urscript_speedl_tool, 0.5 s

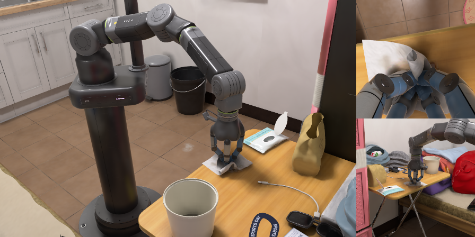R 118 630 848, 0 100 0, 99 0 -13, 0, tips 0 -7 147, 10 2 148, 2 8 149, -7 -1 149. Camera 648, -3 49 87, 100 6 0

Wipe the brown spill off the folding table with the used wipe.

speedl(in_tool([0.026, 0.061, 0.000, 0.00, 0.00, 0.00]), a=5)
rq_move(255)
set_thumb([0.000, 0.000, 0.000])
set_index([0.000, 0.000, 0.000])
set_middle([0.000, 0.000, 0.000])
set_ring([0.000, 0.000, 0.000])
